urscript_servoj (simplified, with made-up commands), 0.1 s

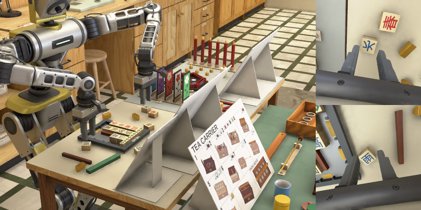R joints 101 46 -114 114 -89 72 61, 396 -178 69, 0 1 -100, 10 -99 -1, 35. L joints 107 56 -124 123 -93 68 67, 356 227 57, 0 0 -100, 3 -100 0, 35. Torso joints 377. Base. Camera 1509 -1317 879, -53 75 -40, 82 58 0
right: servoj([1.7698, 0.8000, -1.9951, 1.9921, -1.5564, 1.2530, 1.0598])
right: rq_move(174)
left: servoj([1.8732, 0.9792, -2.1706, 2.1521, -1.6181, 1.1915, 1.1623])
left: rq_move(174)
set_torso([0.377])
set_base([0.000, 0.000, 0.0000])

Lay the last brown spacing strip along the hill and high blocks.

right: servoj([1.7731, 0.9833, -2.0327, 2.0622, -1.6076, 1.2604, 0.9574])
left: servoj([1.8730, 0.9788, -2.1710, 2.1517, -1.6190, 1.1915, 1.1627])
